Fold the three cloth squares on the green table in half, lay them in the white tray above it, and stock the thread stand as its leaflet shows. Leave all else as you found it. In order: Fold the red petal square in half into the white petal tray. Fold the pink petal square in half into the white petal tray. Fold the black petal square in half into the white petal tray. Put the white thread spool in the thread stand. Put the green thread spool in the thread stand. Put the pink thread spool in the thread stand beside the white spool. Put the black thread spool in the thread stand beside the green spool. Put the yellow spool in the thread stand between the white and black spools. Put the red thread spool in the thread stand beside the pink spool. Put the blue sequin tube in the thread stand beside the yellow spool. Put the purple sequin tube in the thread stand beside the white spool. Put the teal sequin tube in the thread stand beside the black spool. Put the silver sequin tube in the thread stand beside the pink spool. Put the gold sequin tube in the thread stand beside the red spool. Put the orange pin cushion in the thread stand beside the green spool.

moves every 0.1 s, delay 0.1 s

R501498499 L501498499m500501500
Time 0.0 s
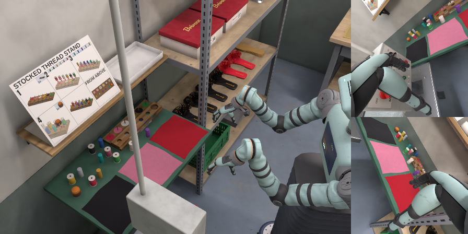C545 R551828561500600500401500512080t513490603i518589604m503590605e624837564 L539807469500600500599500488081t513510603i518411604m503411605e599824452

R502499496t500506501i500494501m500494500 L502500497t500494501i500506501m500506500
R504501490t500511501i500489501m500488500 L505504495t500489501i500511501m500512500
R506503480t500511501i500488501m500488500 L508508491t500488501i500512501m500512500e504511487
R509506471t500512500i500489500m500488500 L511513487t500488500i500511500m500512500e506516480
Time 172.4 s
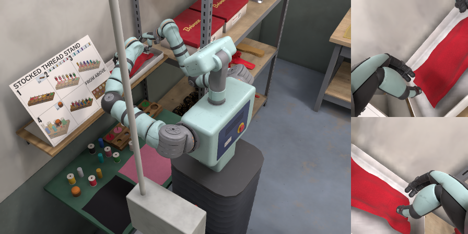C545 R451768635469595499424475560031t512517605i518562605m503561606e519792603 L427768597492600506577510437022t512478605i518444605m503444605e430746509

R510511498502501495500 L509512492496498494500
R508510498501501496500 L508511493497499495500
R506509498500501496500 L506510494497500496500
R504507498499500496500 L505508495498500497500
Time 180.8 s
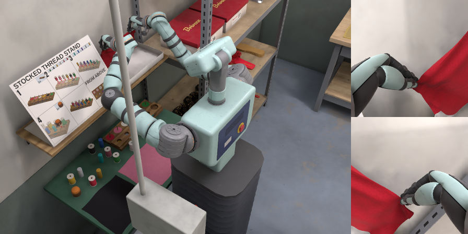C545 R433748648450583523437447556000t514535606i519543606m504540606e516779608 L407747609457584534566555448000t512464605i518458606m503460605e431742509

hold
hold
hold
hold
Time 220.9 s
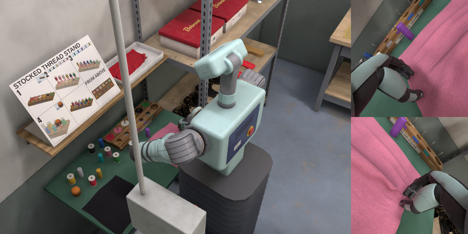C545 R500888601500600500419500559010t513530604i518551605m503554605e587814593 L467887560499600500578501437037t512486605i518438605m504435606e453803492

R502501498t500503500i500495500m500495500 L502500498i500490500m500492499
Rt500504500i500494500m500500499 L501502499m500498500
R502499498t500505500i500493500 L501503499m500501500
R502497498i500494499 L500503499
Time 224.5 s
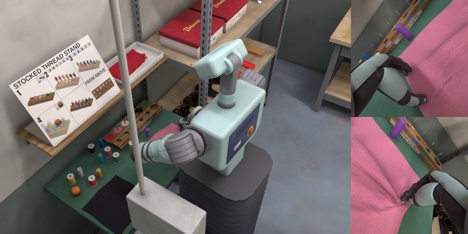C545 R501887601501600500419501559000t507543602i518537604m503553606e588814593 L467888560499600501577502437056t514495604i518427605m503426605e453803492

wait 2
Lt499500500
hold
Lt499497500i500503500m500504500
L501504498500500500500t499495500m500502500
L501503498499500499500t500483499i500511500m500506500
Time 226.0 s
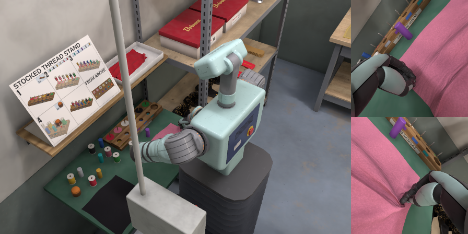C545 R501887601501600500419501559000t507544602i517532602m503553606e588814593 L467889560500600500577500437000t515459598i517452603m504447602e453803492

Lt498509505i500493502
Lt499500502
Lt500499501
Lt500499501
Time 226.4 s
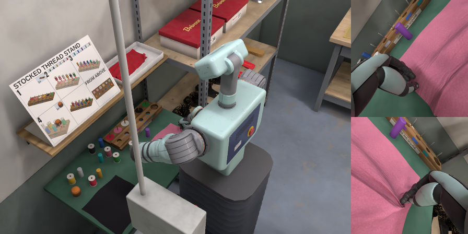C545 R501887601501600500419501559000t507544602i517532601m503553606e588814593 L468888560500600500577500437010t513467604i517447604m504443604e453803492

Lt500498501i500497501
Li500497501
Lt500497501
Lt500496500
Lt500494499
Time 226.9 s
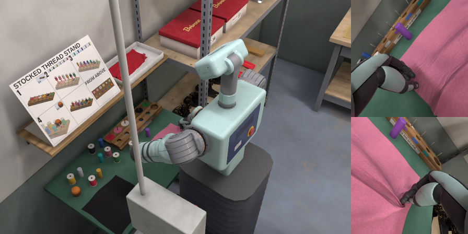C545 R501887601501600500419501559000t507544602i517532601m503553606e588814593 L468888560500600500577500437011t513466605i517445605m504441605e453803492

Lt500492499i500502500m500501500
Lt502483493i500509497m500505498
Lt503473486i500516494m500509497
Ri498489493 Lt504467483i499518493m500511497
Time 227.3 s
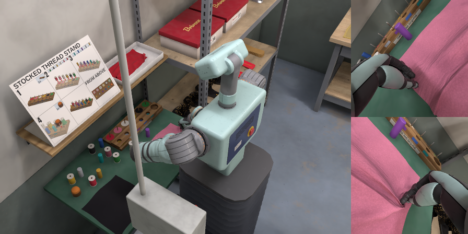C545 R501886601501600500419501559000t507544602i517532601m503553606e588814593 L468888560501600500577500437007t512464606i517447605m504442605e453803492

Lt504475486i499514495
Lt505480489
hold
Lt503509504i500495503m500497503
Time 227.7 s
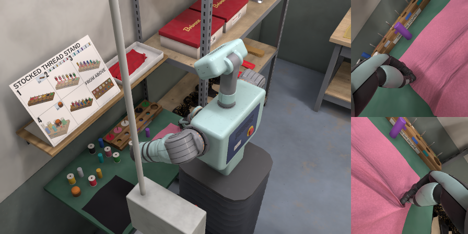C545 R501887601501600500419501559000t507544602i517532601m503554606e588814593 L467889560500600500577500437000t510452601i517453603m503449603e453803492

Lt503507503i500498502m500501502
Li500499502
Li500501501m500503501
Li500502501m500503501
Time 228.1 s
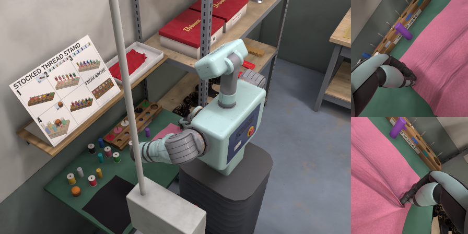C545 R501887601501600500419501559000t507544602i517532601m503554606e588814593 L467888560500600500577500437000t510457603i517453604m503449604e453803492

Li500502501m500504501
Li500503501m500499501
Li500504500
Li500505499m500498500
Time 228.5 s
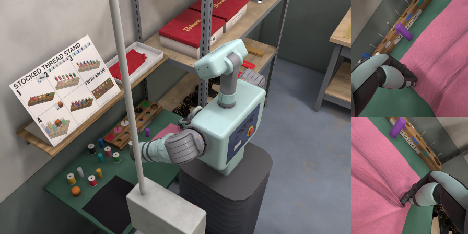C545 R501887601501600500419501559000t507544602i517532601m503554606e588814593 L467888560499600500577501437000t510460604i517457605m503451605e453803492

Lt503493498m500502499
Lt505482493i499511495m500506498
Lt506472486i498518491m500509496
Lt507471485i497520490m501509496
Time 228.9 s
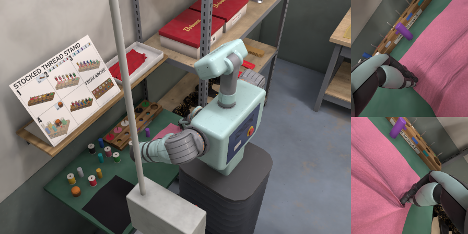C545 R501887601501600500419501559000t507544602i517532601m503554606e588814593 L467888560500600500577501437000t510459604i518458606m503452605e453803492

Li497519490m501509496
hold
Lt506476486
hold
L500499499500500500500
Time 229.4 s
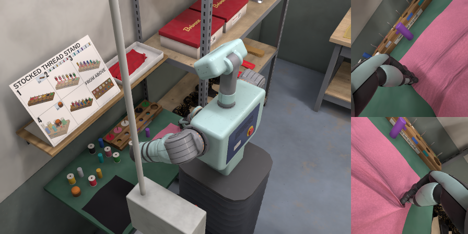C545 R501887601501600500419501559000t507544602i517532601m503554606e588814593 L467888560499600501578501437000t511454602i518459605m503452605e453803492

hold
hold
Rt509521488
hold
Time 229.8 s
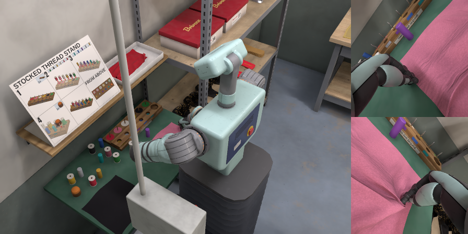C545 R501887601501600500419501559000t507546601i516531601m503554606e588814593 L467888560499600500578501437000t511454602i518460605m503452605e453803492

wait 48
L501497499t505482490i498512494m501506497
L501495499t503504500i500496500m500494500
L502493499499499499500t502530504i502476502m500483501
L502491498499498498500t502536503i501470502m500480501
L503489498499498498500i500473501m500483500
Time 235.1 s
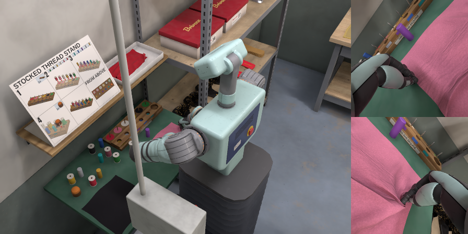C545 R501887601501600500419501559000t507546601i516531601m503554606e588814593 L467887560500600500578500437000t510458603i518457605m503446605e452803492

L503489499499498499500t501520499i498485499m500489500
L504492499499498499500
L505493500499498499500m500498500
L505495501499498499500
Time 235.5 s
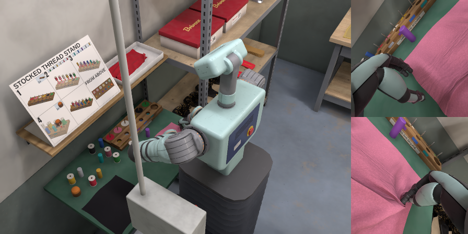C545 R501887601501600500419501559000t507546601i516531601m503554606e588814593 L469883560502600498580497440051t513492605i518429606m503428606e451802492

L506497501
L506497501500498499500
L506497501500498498500
L506497501499499499500
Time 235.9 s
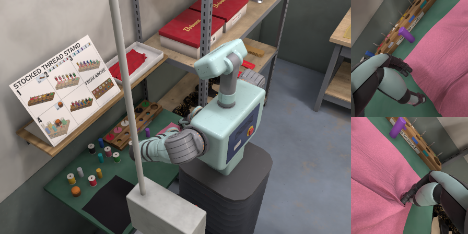C545 R501887601501600500419501559000t507546601i516531601m503554606e588814593 L471882561504600497581495442053t513494605i517428606m503428606e452802492

L506498501499499499500
L504499500
L503501500500499500500
L502503500
